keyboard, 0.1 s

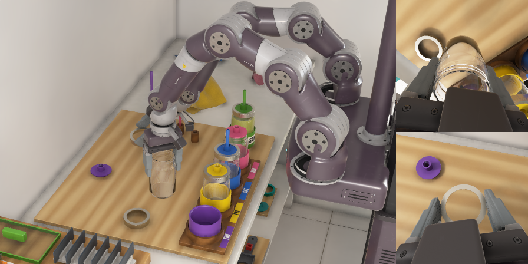R -153 1102 1730, -67 74 9, -2 -14 99, 72. L -74 1059 1488, -1 100 1, 92 1 39, 74. Base. Camera 1211, 1 53 85, 100 -2 0

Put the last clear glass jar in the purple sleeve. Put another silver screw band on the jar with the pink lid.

R> d27 r11 s4 i1 q2 l1 x13 L> d12 r5 s12 q1 x10
